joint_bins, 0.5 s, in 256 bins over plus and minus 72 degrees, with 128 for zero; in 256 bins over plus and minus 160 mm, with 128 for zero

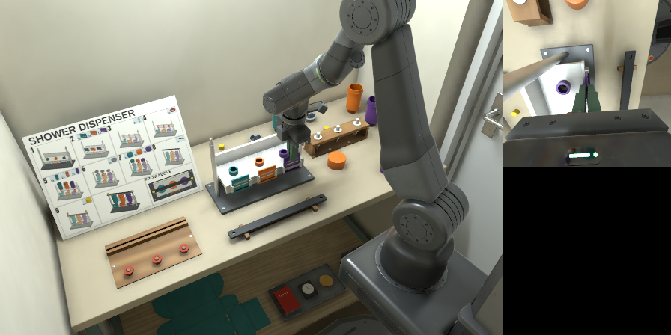R joints -13 34 99 0 47 -71, 493 32 117, -1 0 -100, -99 11 1, 3. Torso joints 511. Base. Camera -230 614 907, 63 -39 -67, -54 -84 -3

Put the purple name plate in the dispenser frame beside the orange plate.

128 130 129 128 125 128 0 128 128 128 128
